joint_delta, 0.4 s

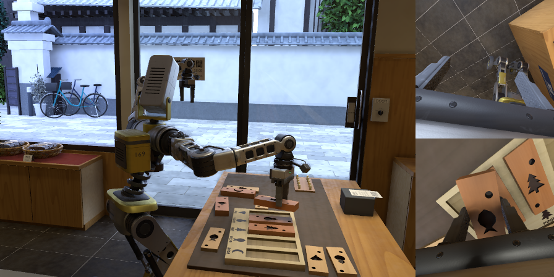R joints 93 107 -80 89 -94 104 45, 235 -628 948, -4 -5 -100, -90 -44 6, 52. L joints -26 143 39 58 131 -112 7, 432 377 1220, 0 0 -100, 0 -100 0, 110. Torso joints 340. Base. Camera -669 -1504 1403, 55 82 -19, 83 -55 2

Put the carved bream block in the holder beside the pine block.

R501566514362450481137490 L500499500501500501500500 B500500500
